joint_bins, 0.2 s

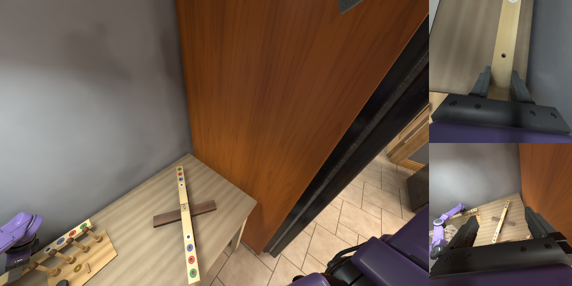R joints -20 123 -84 81 75 130 -22, 345 -274 1607, 67 42 -62, 43 -89 -15, 94. L joints 81 57 60 54 50 89 100, 467 641 864, -29 50 -82, 87 49 -1, 40. Torso joints 837. Base. Camera 133 -25 1565, 74 -24 -63, -31 -95 0

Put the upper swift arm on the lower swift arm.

128 128 128 128 128 128 128 255 127 127 128 127 128 128 128 80 128 128 128 128
